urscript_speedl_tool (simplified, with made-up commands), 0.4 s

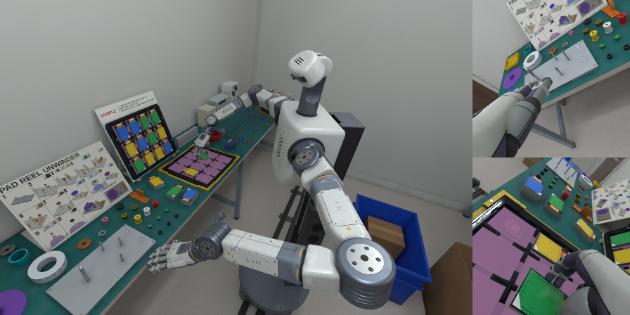R -161 796 1198, -2 100 0, -53 -1 -85, 55, tips 15 10 124, 24 80 125, 6 80 125, -10 41 59, -22 41 54. L -119 682 395, 0 100 0, 97 0 -24, 29, tips 56 -104 74, 27 -144 97, 4 -153 102, -18 -145 97, -40 -124 84. Base. Camera 854, 4 55 83, 100 -6 0

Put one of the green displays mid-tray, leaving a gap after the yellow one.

right: speedl(in_tool([-0.006, -0.037, 0.049, 0.01, 0.01, -0.15]), a=5)
right: rq_move(149)
right: set_thumb([0.000, 0.000, 0.000])
right: set_index([0.000, 0.000, 0.000])
right: set_middle([0.000, 0.000, 0.000])
right: set_ring([0.000, 0.000, 0.000])
right: set_little([0.000, 0.000, 0.000])
left: speedl(in_tool([0.000, 0.000, 0.000, 0.00, 0.00, 0.00]), a=5)
left: rq_move(179)
left: set_thumb([0.000, 0.000, 0.000])
left: set_index([0.000, 0.000, 0.000])
left: set_middle([0.000, 0.000, 0.000])
left: set_ring([0.000, 0.000, 0.000])
left: set_little([0.000, 0.000, 0.000])
set_base([0.000, 0.000, 0.000])
